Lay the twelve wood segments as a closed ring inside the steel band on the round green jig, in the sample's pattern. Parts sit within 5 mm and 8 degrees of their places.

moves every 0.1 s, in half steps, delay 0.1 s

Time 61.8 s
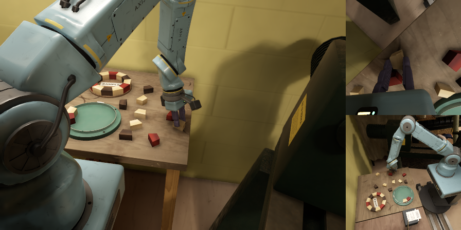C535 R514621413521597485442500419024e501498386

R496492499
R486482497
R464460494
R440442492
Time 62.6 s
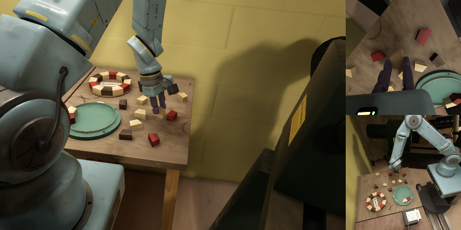C535 R494607410521597485442500419024e490485383

R397500484498502501500
R397500484
R397500486
R397500486
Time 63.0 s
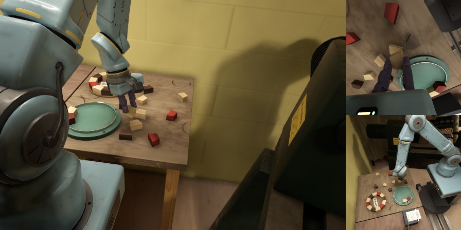C535 R471607406521597485441500419024e476482386

R397500484500502500500
R394500483
R399500485
R405502485e446508511
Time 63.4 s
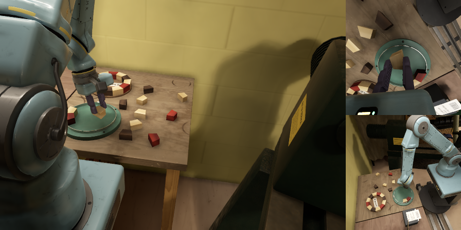C535 R449607403521596484441500419024e461482389

R421506488
R443510490
R466516495
R487518498
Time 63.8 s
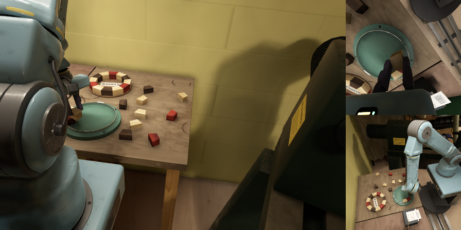C535 R433608400521596484441500419024e451484391

R498514501
R500508500
hold
hold
